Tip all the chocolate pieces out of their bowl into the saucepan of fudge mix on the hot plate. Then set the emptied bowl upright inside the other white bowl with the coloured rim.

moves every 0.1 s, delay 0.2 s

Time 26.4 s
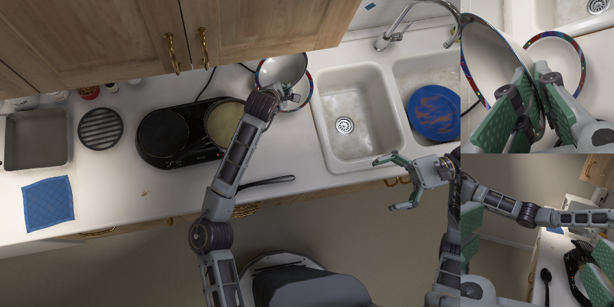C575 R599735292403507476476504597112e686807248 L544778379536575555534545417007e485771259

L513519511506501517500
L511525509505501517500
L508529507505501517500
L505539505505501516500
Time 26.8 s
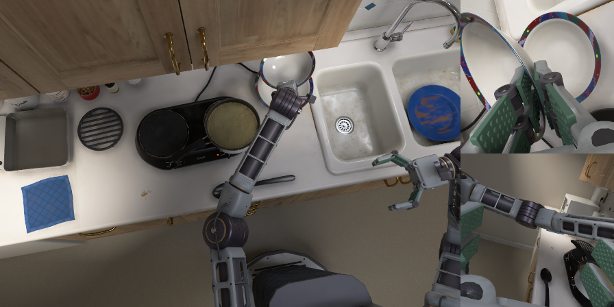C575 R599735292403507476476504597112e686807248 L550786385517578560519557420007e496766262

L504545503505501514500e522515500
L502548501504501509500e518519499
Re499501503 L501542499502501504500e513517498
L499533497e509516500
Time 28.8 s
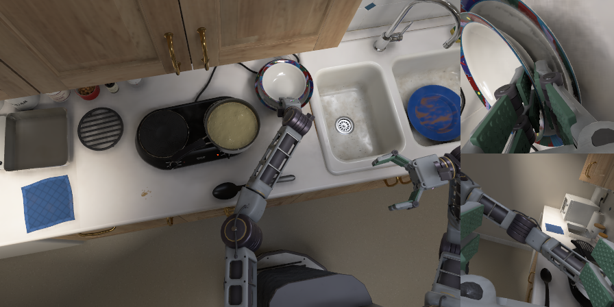C575 R599735292403507476476504597112e686807249 L552827388498576565501565424007e508779260

L499502498
L500501497
hold
hold
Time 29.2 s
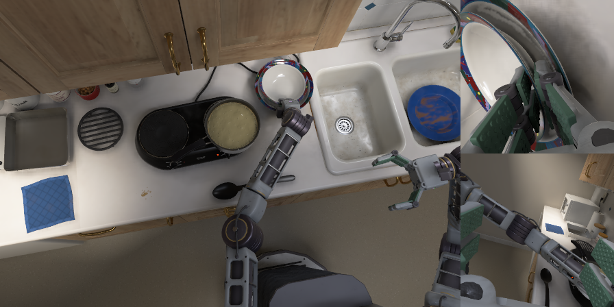C575 R599735292403507476476504597112e686807249 L553828388498576565501565424007e509779260

hold
hold
L499496500
L499496501500500500512
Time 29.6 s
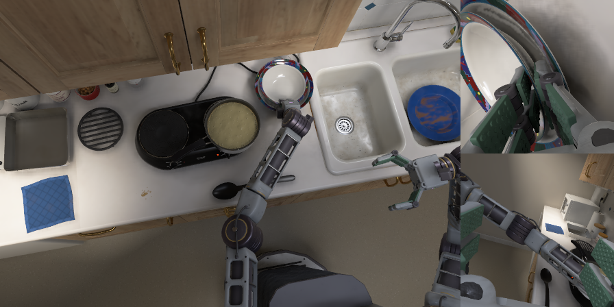C575 R599735292403507476476504597112e686807249 L553829388498576565501565424007e508780260

L499496501
hold
hold
L499499496
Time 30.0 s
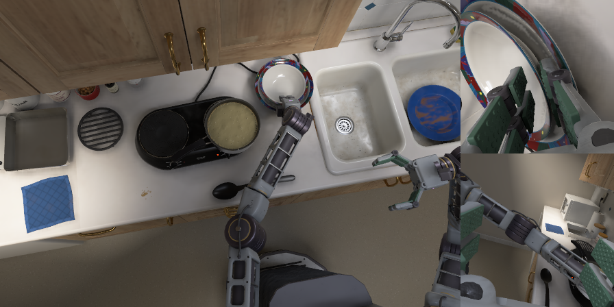C575 R599735292403507476476504597112e686807249 L553828389498576565501565424018e511778260

L498494493
L499489489
L499483486
L499481484
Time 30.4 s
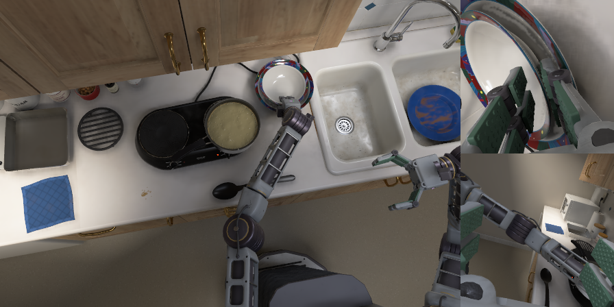C575 R599735292403507476476504597112e686807249 L553826388498576564501564424019e507779260

L498481482
L499482479
L499480473
L499477465
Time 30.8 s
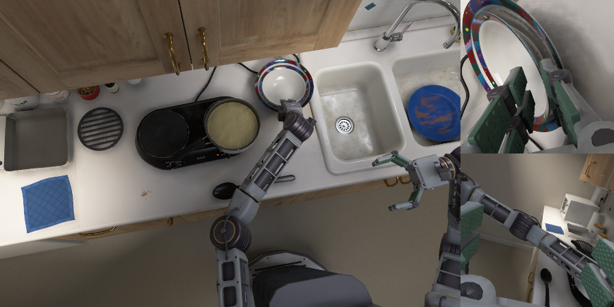C575 R599735292403507476476504597112e686807249 L553819380499576565501565424019e497780259

L499474459e474506493
L500472456499500500540
L500473457499500500540
L500475461499500501540
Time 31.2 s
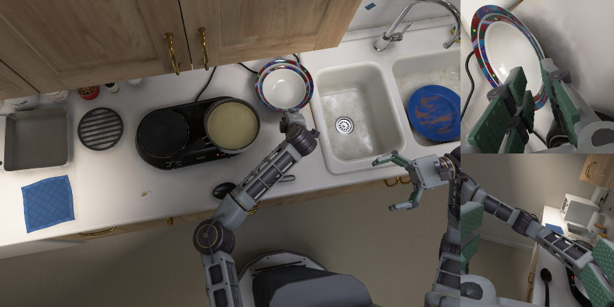C575 R598735292403507476476504597112e686807249 L553809364499576565501565424019e484782256

L500481469499500500540
L499487480499499500540
L499493489500499500540
L499496496500500500540
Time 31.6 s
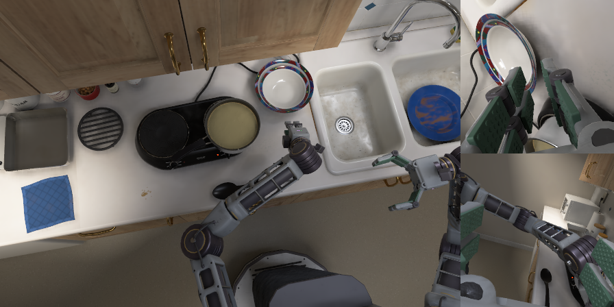C575 R599735292403507476476504597112e686807249 L553801351499576565501565424035e478782254

L498499498499500500540
L499499499500500500537
hold
L499498498
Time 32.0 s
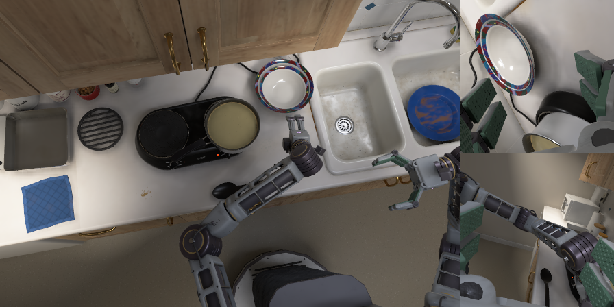C575 R599735292403507476476504597112e686807249 L553801351498576564501564424097e477781253

hold
hold
hold
hold
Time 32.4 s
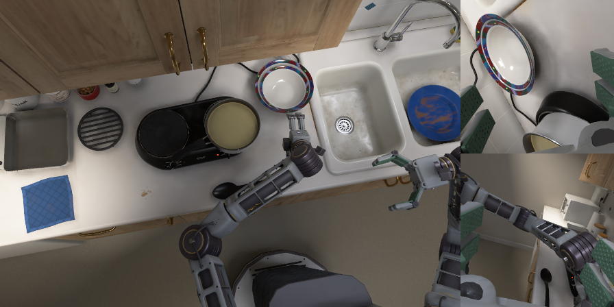C575 R599735292403507476476504597112e686807249 L553801351498576565501565424111e477781253

hold
hold
hold
hold
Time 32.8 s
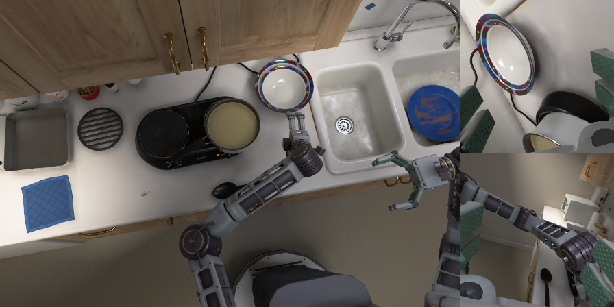C575 R599735292403507476476504597112e686807249 L553801351498576565501565424111e477781253

hold
hold
hold
hold
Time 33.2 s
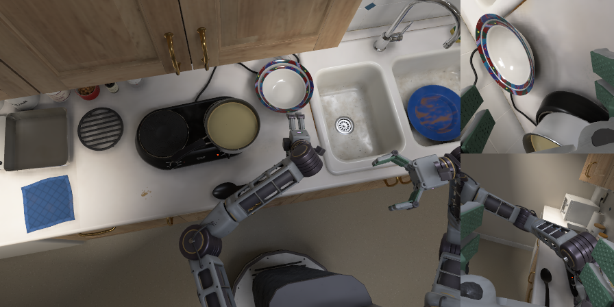C575 R599735292403507476476504597112e686807249 L553801351498576565501565424111e477781253

hold
hold
hold
hold
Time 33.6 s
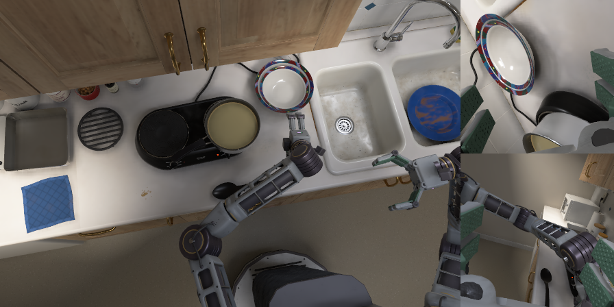C575 R599735292403507476476504597112e686807249 L553801351498576565501565424111e477781253

done
